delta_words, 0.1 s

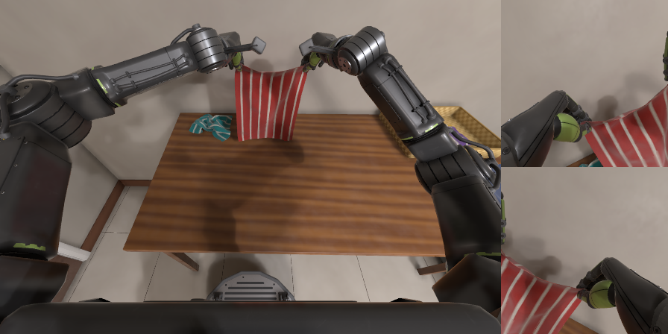R 171 248 587, -16 84 52, 0 -53 85, 0, tips 15 41 125, 22 51 126, 4 50 126, -12 46 122, -28 49 109. L -33 247 590, 20 83 52, -1 53 -85, 0, tips 14 -41 125, 20 -52 126, 4 -48 126, -13 -47 122, -27 -49 109. Base. Head 0 52. Camera 1353, 0 79 61, 100 0 0

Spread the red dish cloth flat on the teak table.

R left 1 tipaway 0t502518493i498488495m500494497l500501500 L right 1 up 2 tipleft 1t503481492i499513495m500505496r500500500l500500500 B500500500 E501500
